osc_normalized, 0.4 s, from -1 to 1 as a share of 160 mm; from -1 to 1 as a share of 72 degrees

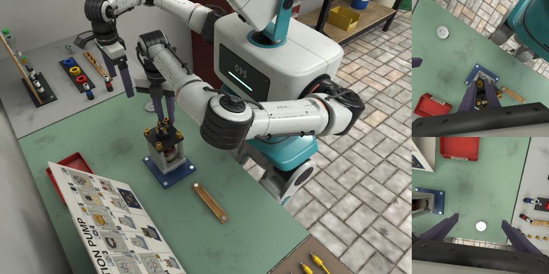R 378 -361 192, 0 0 -100, 4 -100 0, 128. L 332 -121 186, 0 0 -100, -69 72 0, 23. Base. Camera 574 458 815, -36 -54 -76, -82 57 -1

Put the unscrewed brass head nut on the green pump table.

[0.000, 0.000, 0.000, 0.000, 0.000, 0.000, -1.00, -0.004, 0.000, 0.000, 0.001, 0.002, -0.695, 0.64, 0.000, 0.000, 0.000]
